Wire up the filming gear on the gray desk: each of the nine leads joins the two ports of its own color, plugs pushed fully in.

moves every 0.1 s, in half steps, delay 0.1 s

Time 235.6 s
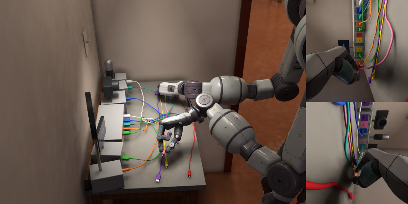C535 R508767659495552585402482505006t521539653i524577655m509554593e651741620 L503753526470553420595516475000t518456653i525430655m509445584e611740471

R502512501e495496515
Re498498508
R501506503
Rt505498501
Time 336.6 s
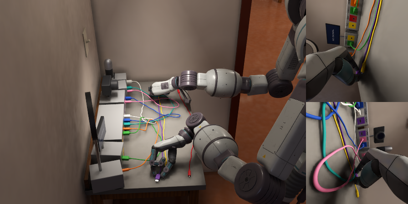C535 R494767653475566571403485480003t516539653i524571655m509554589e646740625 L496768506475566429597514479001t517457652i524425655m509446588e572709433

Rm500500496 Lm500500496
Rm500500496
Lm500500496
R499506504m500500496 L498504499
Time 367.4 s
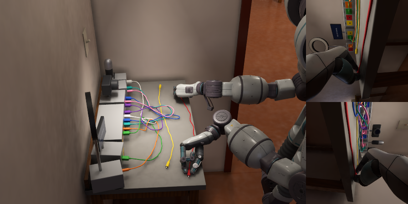C535 R526767656480552583402482488000t520546653i525571655m509554581e676740616 L527768510482552417598517490000t518455653i525430655m508446580e626739457

R499478496t502505499i500496499 L501478504t503495499i501507498
R502480494t502504499m500501501 L501482504i501506498m500500502
R500482492m500500503 L501484504t502495499m500500503
R498478485499496497500t501504499m500500503 L498480506501502498500m500500503
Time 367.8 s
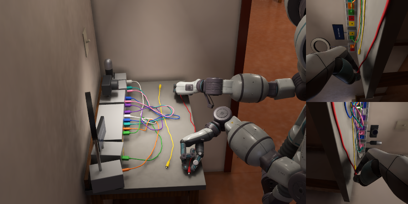C535 R526763655480552583402482488000t520545653i524572655m509555580e676740616 L527765511482552417598517490000t519456653i524430655m508445580e626739458

R493470477495492494500m500499503 L494476506503504497500m500500502
R482466465493486487500 L487472502504510493500
R473470454490478480500t501505499m500500501 L480472498507516490500e482490469
R467470444489474476500t501506498i501494498 L471472493509520484500t501493498m500500501e477486461
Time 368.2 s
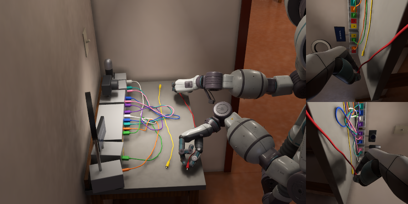C535 R522756647476557578403490478000t520545653i524572655m509554583e672739625 L524758512479556420598513483000t519457653i524430655m508445583e623738455

R466470441488474473500t501507498m500501498 L468472490510522482500t501492498i501507498e475484459
R462470440489472474500t500508498i501493498m500501497 L465470491510524482500t501491498i501508498m500500499
R463474438489472474500t501509498i502492498m500501497 L465474491510524482500i501509497m500500497
R460476433491472474500t501510497i501491497m500500498 L463476491510524482500t501490497i502510497
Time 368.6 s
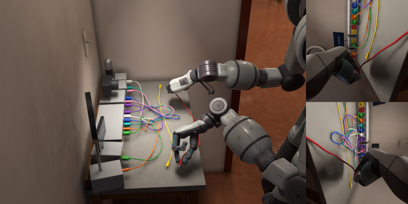C535 R515751635473566570408504461000t519546653i524571655m509556581e662737634 L518753510474563427595503469000t519456653i524430655m508445583e619735449

R458480428493470475500m500500498 L461478490508526482500t501489497i502511497m500499497
R454482425497468476500i501491497 L459478489505528483500
R455482423498468479500 L457480489505528485500
R454488420499468483500 L457486489504528487500i501511496
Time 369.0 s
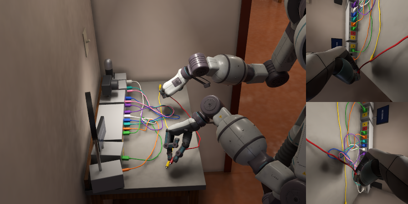C535 R506747620470572563421518442000t519546653i524571655m509556579e645735640 L509749509470570435587492451000t517456653i525431656m508444579e611730440

R452494418500466487500 L456492488503530490500
R454498414503462490500 L456498488502530494500
R454500414504462495500 L456500488501530498500
R459504418501462503500 L457504489501532503500
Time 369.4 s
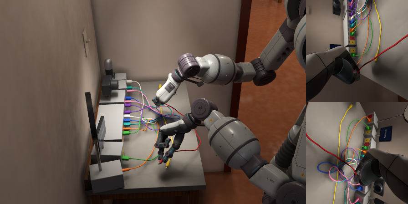C535 R496746601461573556440526424000t519546653i524571655m509556579e628732640 L499747507461572443574488434000t517456653i524431655m509444579e604723431

R461508423498462508500 L460508487500532506500
R466510427496464511500 L464512487501530511500
R467512431496464513500e485494500 L466512487502530513500
R467514431495464515500 L466516487503530516500
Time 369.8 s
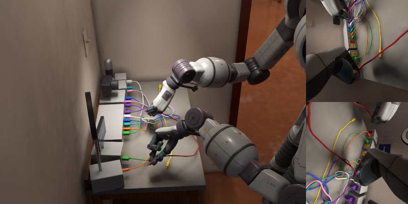C535 R487747584444570543461524411000t519546653i524571655m509556579e620729639 L490748506445569453558491419000t517456653i524431655m509444579e601715420

R465514432494464519500 L464516487505528518500
R463516436490466520500 L464520487507528519500
R464516441487466521500 L462518486507526519500
R462516442487468521500 L464518487509524519500
